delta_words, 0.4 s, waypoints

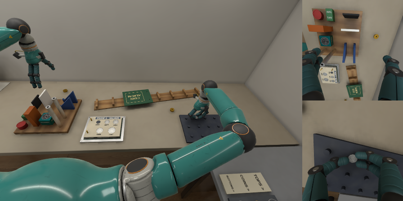R 312 629 535, 1 100 1, 93 -1 36, 13, tips 0 -16 130, 12 13 132, -12 14 132. L -529 432 608, 0 100 0, -6 0 100, 126, tips 0 83 140, 12 -82 142, -12 -82 142. Base. Camera 651, 4 68 73, 100 -6 0

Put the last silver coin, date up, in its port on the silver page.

R right 0 tipaway 0 close 13t500503497i500498498m500498499 L down 1 close 1t500500500i500500500m500500500 B499501500
